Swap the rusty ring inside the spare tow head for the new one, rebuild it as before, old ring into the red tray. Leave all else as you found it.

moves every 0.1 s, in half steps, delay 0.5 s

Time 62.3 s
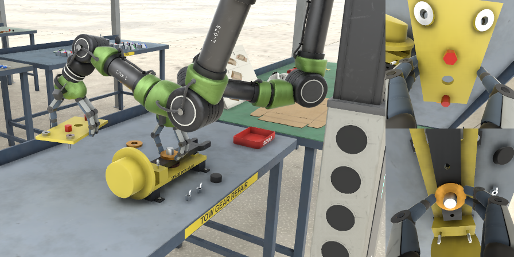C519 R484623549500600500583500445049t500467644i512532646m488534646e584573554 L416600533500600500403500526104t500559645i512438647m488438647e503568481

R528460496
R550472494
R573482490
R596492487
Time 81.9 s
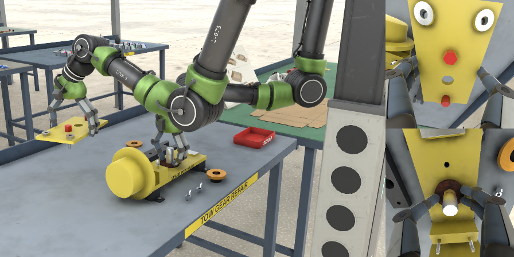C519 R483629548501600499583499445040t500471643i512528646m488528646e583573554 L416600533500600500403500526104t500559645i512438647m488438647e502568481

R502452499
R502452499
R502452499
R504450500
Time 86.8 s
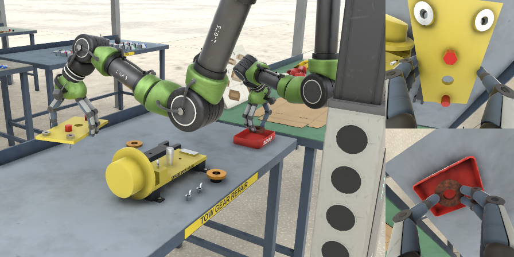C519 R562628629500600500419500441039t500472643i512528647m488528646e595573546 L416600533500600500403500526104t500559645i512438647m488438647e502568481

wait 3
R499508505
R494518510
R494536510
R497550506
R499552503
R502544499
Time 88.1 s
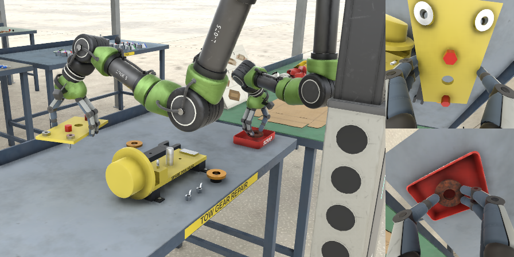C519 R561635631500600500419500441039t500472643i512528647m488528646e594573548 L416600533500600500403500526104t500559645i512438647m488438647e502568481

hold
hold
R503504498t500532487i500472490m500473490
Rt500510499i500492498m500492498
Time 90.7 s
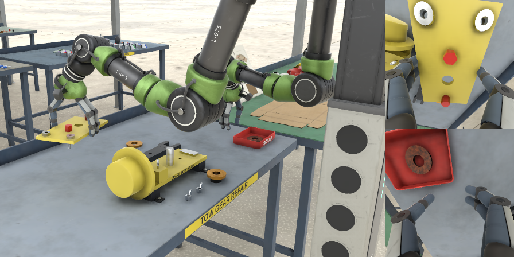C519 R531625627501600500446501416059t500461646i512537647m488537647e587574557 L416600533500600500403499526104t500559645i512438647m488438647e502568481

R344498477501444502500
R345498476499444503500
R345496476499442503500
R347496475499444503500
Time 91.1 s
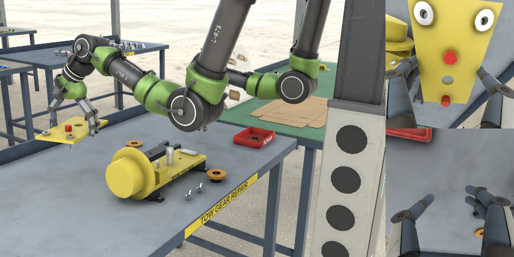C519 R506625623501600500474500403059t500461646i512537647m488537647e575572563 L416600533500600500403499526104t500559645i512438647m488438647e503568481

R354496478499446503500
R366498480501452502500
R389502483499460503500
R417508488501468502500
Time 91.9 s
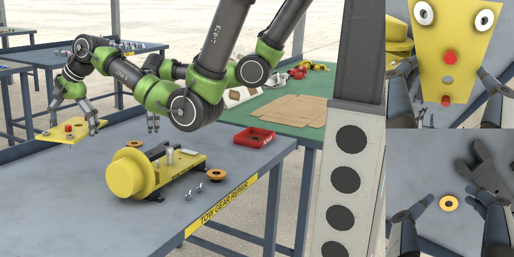C519 R458626617501600500533500406059t500461646i512537647m488537647e543560571 L416600533500600500403499526104t500559645i512438647m488438647e503568481

hold
hold
hold
hold
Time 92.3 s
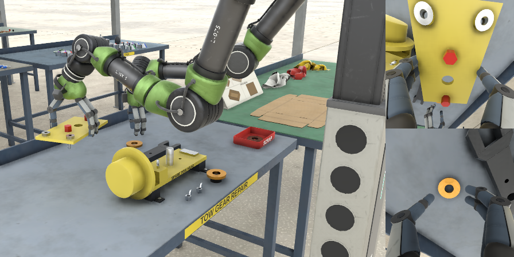C519 R449629615501600500544499410059t500461646i512537647m488537647e537556573 L416600533500600500403500526104t500559645i512438647m488438647e503568481

hold
hold
hold
hold
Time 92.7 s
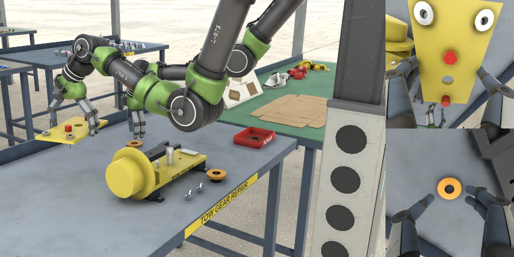C519 R448631615500600500544500410059t500461646i512537647m488537647e537556573 L416600533500600500403500526104t500559645i512438647m488438647e503568481

hold
R504496500
R505496501
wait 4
R501510497
R499522498
R499536498
R502542499
R503544498
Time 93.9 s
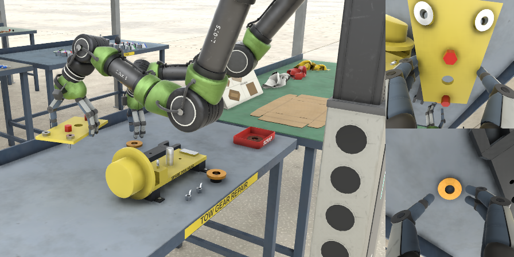C519 R448631616500600500544500410059t500461646i512537647m488537647e537556573 L416600533500600500403500526104t500559645i512438647m488438647e503568481

R503536498
R503524498
hold
hold
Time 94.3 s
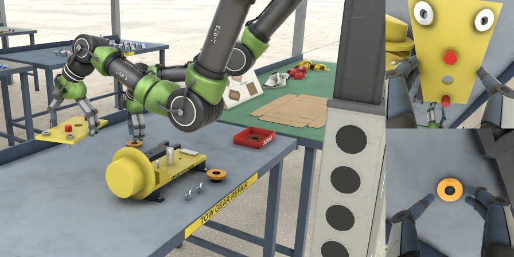C519 R448636616500600500544500410059t500461646i512537647m488537647e535554573 L416600533500600500403500526104t500559645i512438647m488438647e503568481

hold
Rt500501500
hold
Rt500505500i500496500m500496500
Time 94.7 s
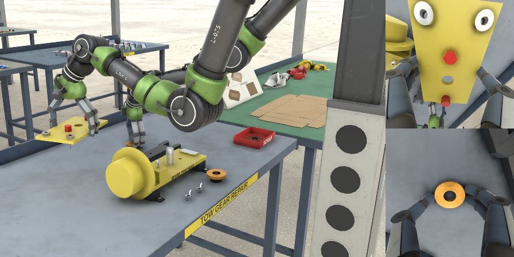C519 R448640615500600500544500410058t500461646i512537647m488537647e532552574 L416600533500600500403499526104t500559645i512438647m488438647e503568481

Ri500495500m500495500
Rt500505500
Rt500501500i500495500m500500499
Rt500510498i500493499m500493499
Rt500530490i500478494m500478494
Rt500545478i500465488m500464488
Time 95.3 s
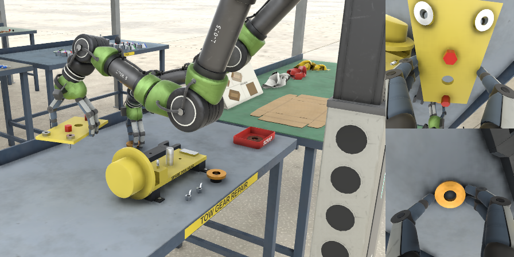C519 R447640615500600500544500410056t500463646i512536647m488536647e532552574 L416600533500600500403500526104t500559645i512438647m488438647e503568481

Rt500547475i500461485m500461485
Rt500541478i500463486m500462486
Rt500541477
R509506499502500499500
Ri500463485
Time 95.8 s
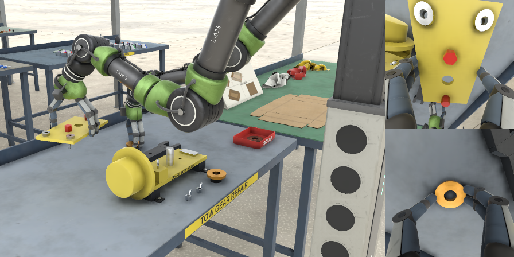C519 R447640615500600500544500410040t500473643i512530645m488531645e532552574 L416600533500600500403499526104t500559645i512438647m488438647e503568481

hold
hold
R509504499
hold
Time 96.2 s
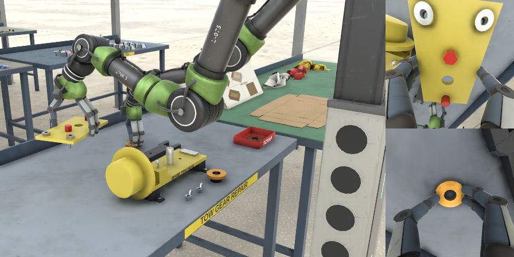C519 R447639615500600499544500410040t500473643i512530646m488530645e532552574 L416600533500600500403499526104t500559645i512438647m488438647e503568481

R509500499
R509498499
R509494499
R509488499
R508474498
R506456499
R503430498
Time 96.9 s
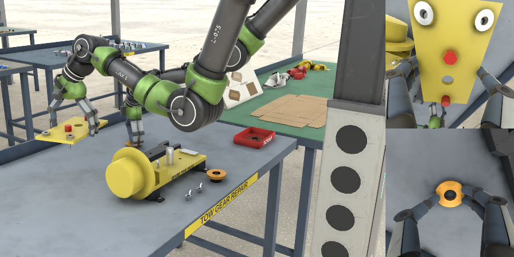C519 R447639615500600500544500410040t500473643i512530646m488530645e532552574 L416600533500600500403500526104t500559645i512438647m488438647e503568481

R503408498
R504390495
R511384487
R524394465
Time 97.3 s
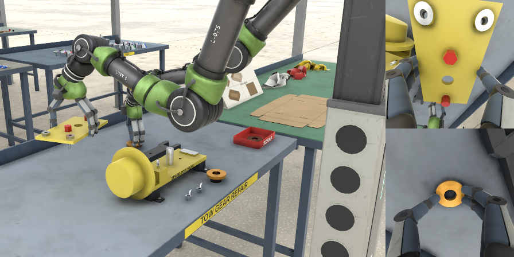C519 R448638615500600500544500410039t500473643i512530646m488530646e534554573 L416600533500600500403500526104t500559645i512438647m488438647e503568481

R537414440
R552444410
R564466390
R571484379
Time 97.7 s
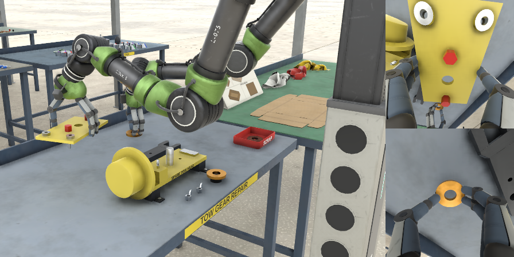C519 R448624615500600500544500410039t500473643i512530646m488530646e538557572 L416600533500600500403500526104t500559645i512438647m488438647e503568481

R574492372
R577496368
R577498368
R576498367
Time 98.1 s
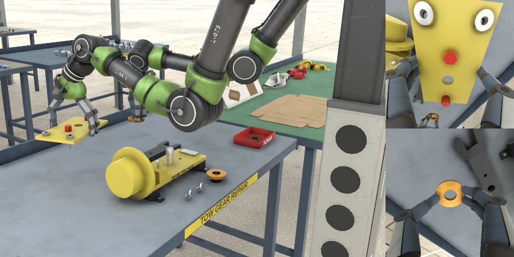C519 R453611606500600501544501410039t500473643i512530646m488530646e546563566 L416600533500600500403500526104t500559645i512438647m488438647e503568481

R576500367
R577500368
R574498372
R566498386
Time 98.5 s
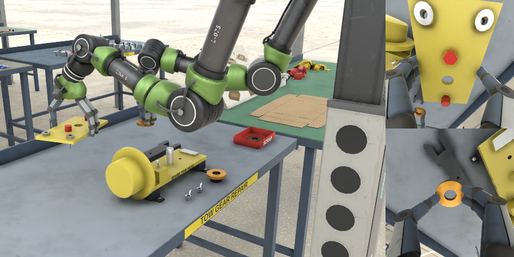C519 R464610585500600501544501410039t500473643i512530646m488530646e559569558 L416600533500600500403500526104t500559645i512438647m488438647e503568481

R555500406
R538510434 Lm500546497
R526518460
R514518480
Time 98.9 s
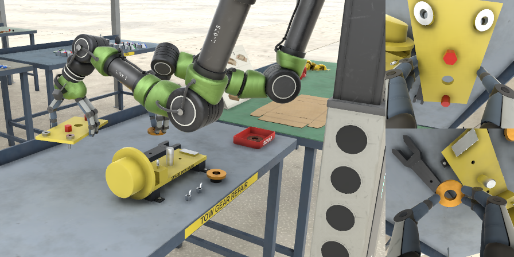C519 R475610565500600501544501410039t500473643i512530646m488530646e569571553 L416600533500600500403500526104t500559645i512438647m488438647e503568481

R509510492
hold
hold
hold
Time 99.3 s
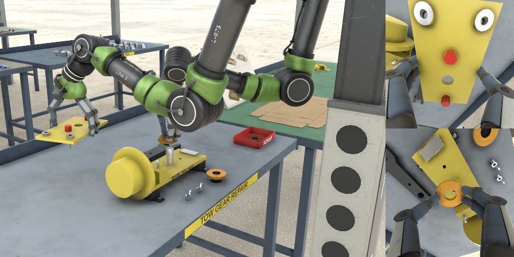C519 R483611550500600501544501410039t500473643i512530646m488530646e574572552 L416600533500600500403500526104t500559645i512438647m488438647e502568481

hold
hold
hold
hold
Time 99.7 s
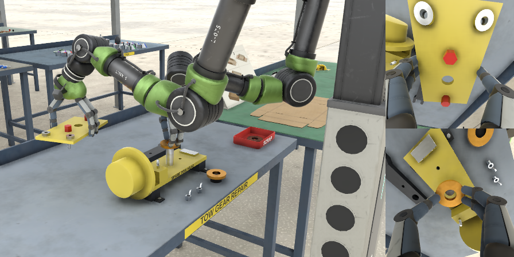C519 R484613549500600500544500410039t500473643i512530646m488530646e575572552 L416600533500600500403500526104t500559645i512438647m488438647e502568481

R501506502496498500500
R502516503493498500500
R502528503493500500500
R502540503496500500500
R504554502
R504564502
R504560500
R504548500
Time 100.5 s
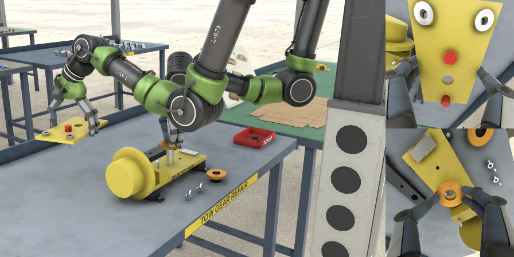C519 R484615549501600498545498411039t500473643i512530646m488530646e575572552 L416600533500600500403500526104t500559645i512438647m488438647e503568481

R504530500
hold
hold
hold
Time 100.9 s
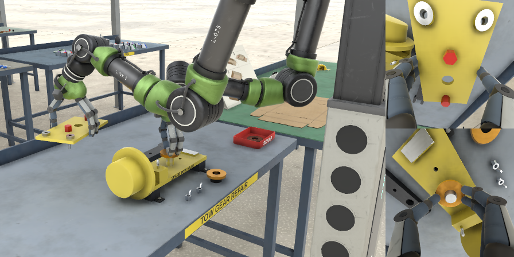C519 R484624549501600497544497410039t500473643i512530646m488530646e576573552 L416600533500600500403500526104t500559645i512438647m488438647e503568481

hold
hold
hold
hold
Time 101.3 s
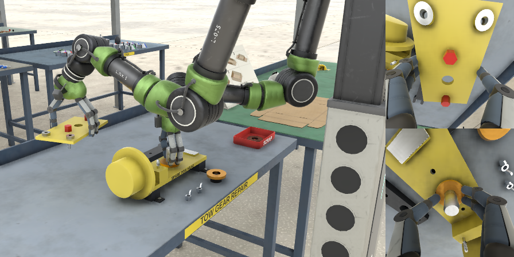C519 R484629549501600497545497411039t500473643i512530646m488530646e576573553 L416600533500600500403500526104t500559645i512438647m488438647e503568481

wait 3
R502500499t500538481i500466487m500466487
Rt500520494i500482495m500482495
Rt500497502i500501500m500501500
Rt500488502i500508500m500508500
R504500500t500486502i500510500m500510500
Rt500484502m500509500
Rt500488501i500504500m500504500
Rt500498500
R504486500t500503500i500499500m500499500
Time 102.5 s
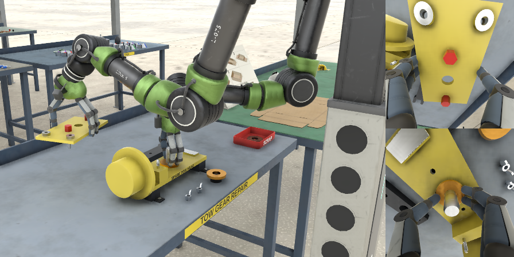C519 R483629549500600497545497410040t500473643i512530646m488530646e576573552 L416600533500600500403500526104t500559645i512438647m488438647e503568481

R504468500
R504444500
R503424501
R503418501
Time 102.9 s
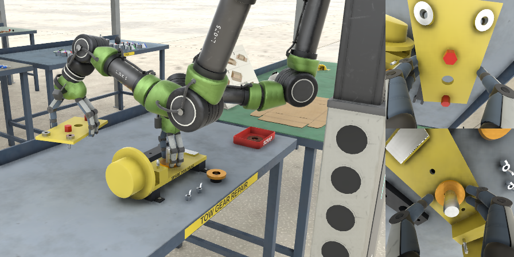C519 R483629549501600497545497411065t500457646i512539646m488539646e576573553 L416600533500600500403500526104t500559645i512438647m488438647e502568481

R502426503
R496446514500494500500
R487468533500486500500
R473484562502474499500
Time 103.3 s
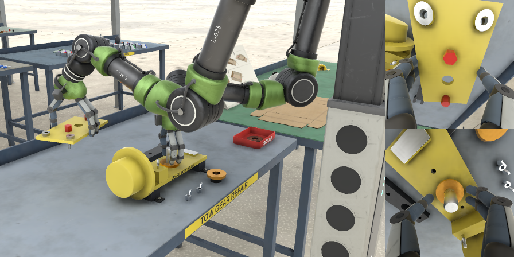C519 R484624549501600497545497411060t500460646i512538646m488538646e576573552 L416600533500600500403500526104t500559645i512438647m488438647e503568481

R460494592503462501500
R449498617504452502500
R444498631502446503500
R442504632502446503500
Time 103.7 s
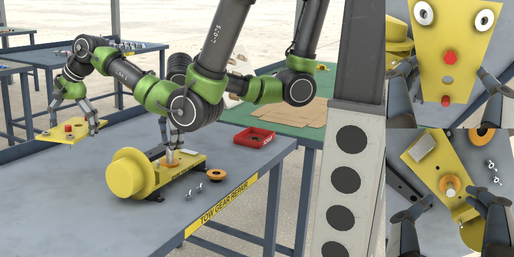C519 R483613550500600497546497411060t500461646i512538646m488538646e575572552 L416600533500600500403500526104t500559645i512438647m488438647e502568481

R448514622502450503500
R459540597505460504500
R472570567502472503500
R485586538502484503500
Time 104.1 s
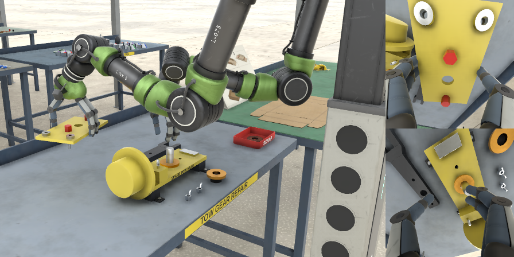C519 R476613564502600498563497422060t500461646i512538646m488538646e571572555 L416600533500600500403500526104t500559645i512438647m488438647e502568481

R497582518
R501562506
hold
hold
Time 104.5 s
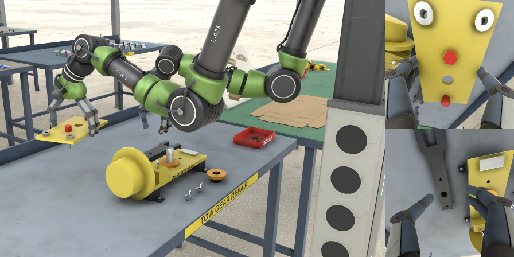C519 R468616583501600499581498441060t500461646i512538646m488538646e567571559 L416600533500600500403500526104t500559645i512438647m488438647e503568481

hold
hold
hold
hold
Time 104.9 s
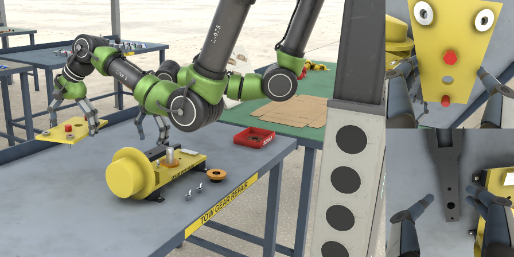C519 R466628586500600499584499445060t500461646i512538646m488538646e566571560 L416600533500600500403500526104t500559645i512438647m488438647e503568481

R504498500
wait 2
R503512501
R503524501502502499500
R503540501
R503546501
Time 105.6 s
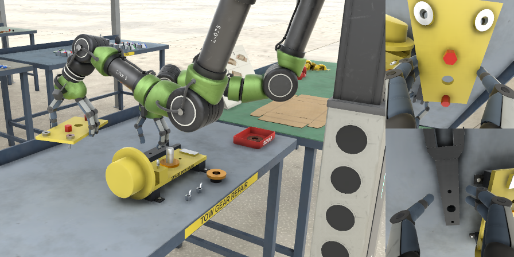C519 R466630586500600499584500445060t500461646i512538646m488538646e566571560 L416600533500600500403500526104t500559645i512438647m488438647e503568481

R503546501
R504540500
R504526500
hold
hold
